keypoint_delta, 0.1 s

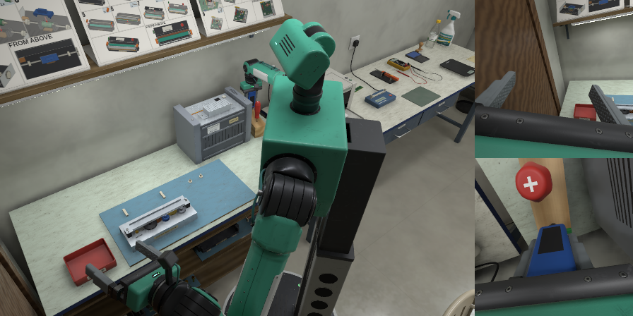R 97 1123 1753, 1 100 1, -91 1 -41, 42. L -227 655 430, -80 7 59, 57 38 73, 110. Base. Camera 1278, 1 66 75, 100 -2 0

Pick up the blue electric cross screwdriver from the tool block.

R499499499492499496510499505 L500500500500500500500500500 B500500500
